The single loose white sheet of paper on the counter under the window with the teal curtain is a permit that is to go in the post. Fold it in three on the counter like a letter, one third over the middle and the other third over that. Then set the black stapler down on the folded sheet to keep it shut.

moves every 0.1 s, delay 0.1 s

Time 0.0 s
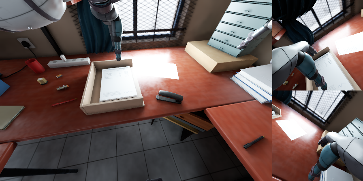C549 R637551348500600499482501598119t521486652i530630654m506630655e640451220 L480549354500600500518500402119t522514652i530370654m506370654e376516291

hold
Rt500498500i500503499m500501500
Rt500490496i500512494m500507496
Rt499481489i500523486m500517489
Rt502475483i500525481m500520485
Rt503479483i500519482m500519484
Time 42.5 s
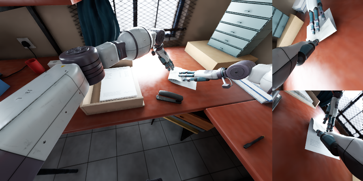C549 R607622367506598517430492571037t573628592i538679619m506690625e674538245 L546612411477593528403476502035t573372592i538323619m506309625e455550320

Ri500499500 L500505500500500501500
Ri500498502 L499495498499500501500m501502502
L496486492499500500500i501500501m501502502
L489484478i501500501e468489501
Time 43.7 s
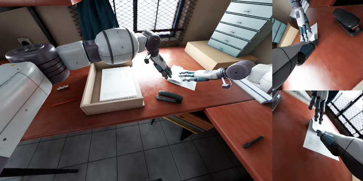C549 R607622367507598517430492571035t573628592i538677619m506689626e674539245 L534608383477593530403476502035t573372592i538323620m506311626e422546317

L500518499
L500510501i500499499
R500500500m502497503 L499504500i500501500
R501490501 L500491501i501502501m501501501
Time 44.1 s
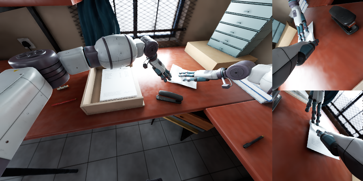C549 R608622367507598517431492572036t573628592i537677620m506690626e674538245 L533614381479593529402478502036t573372592i537321618m505310625e420551316

R506479498 L502475501i501502502e506480504
R520472491i500501499m501499500e504497480 L507458501e509472505
R534474482m499502498 L513453499500498501500e513473505
R545481478m498502497 L521465500499494499500e518482505
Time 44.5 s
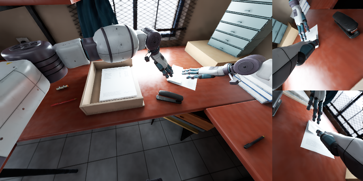C549 R613614365508598516430494571034t573628592i537676621m508687629e675537241 L534602381477593529403476502035t573372592i538323620m506311626e422544316

R549491477i500501499m498502498 L525482501498489497500e518490504
R549495478 L525496503498484495500i500500499e515497503
R546499479 L525499503498482493500e514499503
R538508482 L529500502498481493500
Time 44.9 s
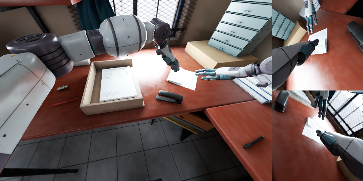C549 R632610356508598516430494571036t573628592i538677619m506690626e676535226 L544595381478595522403481485034t573372592i538323620m506311626e428540318

R527518487 L534499501498481493500i500499500
R516522493 L537501502498481494500
R508518497 L537501503499482493500
R503510499 L537501502499482493500e529500503
